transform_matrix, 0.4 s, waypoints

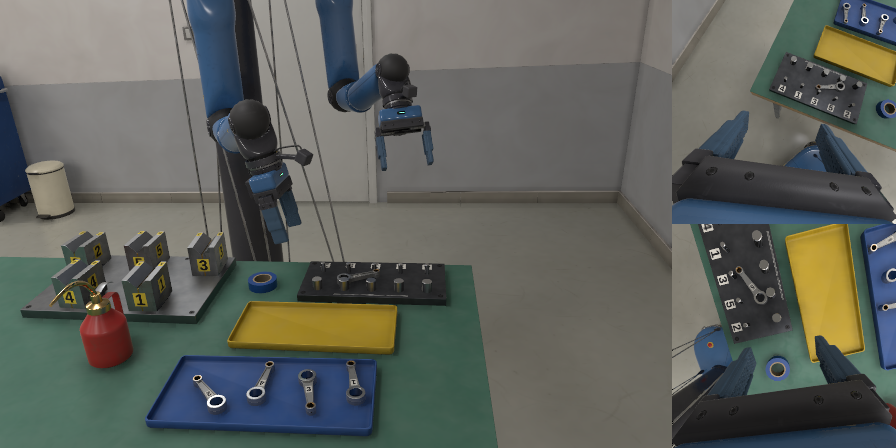R 394 -363 153, 25 7 -97, 45 -89 5, 83. L 475 -44 215, 40 -38 -83, -73 -68 -5, 94. Base. Camera 1126 -1083 597, -59 70 -40, 78 62 -6
right matrix: 0.857 0.454 0.245 0.394 0.452 -0.890 0.068 -0.363 0.249 0.053 -0.967 0.153; gripper: 0.083
left matrix: 0.545 -0.735 0.403 0.475 -0.631 -0.676 -0.379 -0.044 0.551 -0.047 -0.833 0.215; gripper: 0.094
base: 0.000 0.000 0.000

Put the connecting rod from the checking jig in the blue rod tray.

right matrix: 0.562 0.776 0.285 0.465 0.684 -0.630 0.367 -0.280 0.464 -0.011 -0.886 0.120; gripper: 0.031
left matrix: 0.546 -0.735 0.402 0.475 -0.631 -0.676 -0.380 -0.044 0.551 -0.047 -0.833 0.214
